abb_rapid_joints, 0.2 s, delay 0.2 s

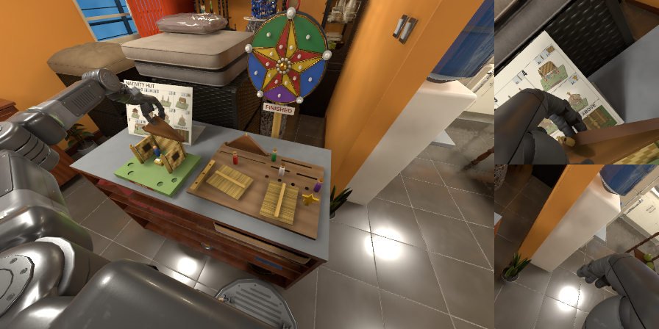R joints 7 117 24 107 -75 77 -143, 381 -396 462, 0 0 -100, 98 -17 0, 96, tips 15 -12 123, 21 106 124, 4 106 125, -13 107 122, -28 104 102. L joints 89 72 -84 57 100 -56 -19, 530 611 221, 4 -2 -100, -100 0 -4, 30, tips 15 -24 125, 24 -70 126, 6 -69 125, -10 -40 64, -22 -39 57. Torso joints 335. Base. Head 20 46. Camera 73 28 607, 64 24 -73, 34 -94 0
T_ROB_R: MoveAbsJ [7.2,117.3,23.7,107.3,-75.4,77.3,-143.4], vmax, fine, tool0;
T_ROB_R: g_MoveTo 96.0;
T_ROB_R: Set_thumb [14.9,-12.0,123.1];
T_ROB_R: Set_index [21.1,105.6,124.2];
T_ROB_R: Set_middle [3.9,106.3,125.3];
T_ROB_R: Set_ring [-12.6,106.7,121.6];
T_ROB_R: Set_little [-28.2,104.4,102.2];
T_ROB_L: MoveAbsJ [89.2,72.3,-83.9,56.9,99.9,-56.2,-19.0], vmax, fine, tool0;
T_ROB_L: g_MoveTo 29.9;
T_ROB_L: Set_thumb [15.0,-24.4,124.5];
T_ROB_L: Set_index [23.8,-69.5,125.7];
T_ROB_L: Set_middle [5.9,-69.0,125.0];
T_ROB_L: Set_ring [-9.6,-39.8,64.4];
T_ROB_L: Set_little [-21.6,-38.9,57.2];
Set_torso [335.3];
Set_base [0.0,0.0,0.0];
Set_head [20.0,46.1];

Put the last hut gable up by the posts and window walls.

T_ROB_L: MoveAbsJ [93.8,70.3,-82.8,60.5,94.2,-60.7,-11.6], vmax, fine, tool0;
T_ROB_L: g_MoveTo 30.1;
T_ROB_L: Set_thumb [15.2,-24.2,124.5];
T_ROB_L: Set_index [23.7,-69.6,125.7];
T_ROB_L: Set_middle [5.9,-69.2,124.9];
T_ROB_L: Set_ring [-9.6,-39.9,65.1];
T_ROB_L: Set_little [-21.0,-38.9,59.3];
Set_head [19.9,46.0];
